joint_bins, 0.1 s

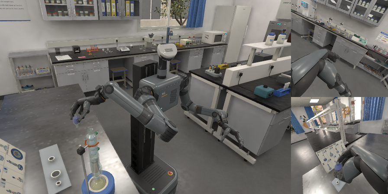R joints 73 27 74 133 -79 -74 34, 53 -622 397, 25 -69 -68, -94 -33 0, 20, tips 17 29 123, 25 66 124, 6 66 124, -13 42 57. L joints -4 26 -2 114 -134 43 -130, 561 126 119, 35 -79 -51, -91 -41 -1, 96, tips 17 13 122, 29 -106 123, 6 -107 125, -18 -107 121. Torso joints 608. Base. Camera 777 -890 887, -62 63 -46, 70 71 3

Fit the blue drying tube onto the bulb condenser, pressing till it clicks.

131 126 113 130 115 120 128 15 128 128 128 128 128 128 128 128 128 128 128 128 128 128 128 128 128 128 128 255 128 128 128 128 128 128 128 128 128 128 128 128 128 128 128 128
